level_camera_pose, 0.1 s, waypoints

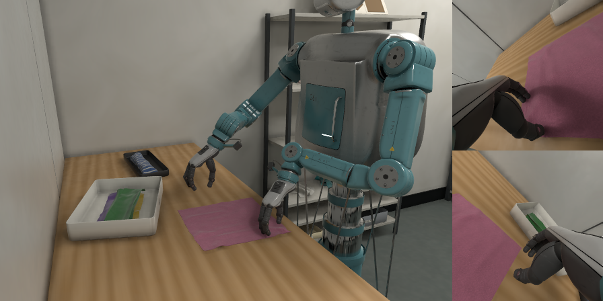R -91 449 1102, 0 100 0, -93 0 -36, 40, tips 15 19 124, 21 74 125, 4 74 125. L 129 517 942, 0 100 0, 61 0 79, 63, tips 15 -7 124, 21 -85 125, 5 -85 125. Base. Camera 532, -1 29 96, 100 2 0
R477612526500600500407500464040t500500500i500500500m500500500 L532629485500600500561500579063t500500500i500500500m500500500 B500500500

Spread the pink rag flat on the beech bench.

Rt499501500 L533629485500600500562500579064t500499501i500498499m500498500
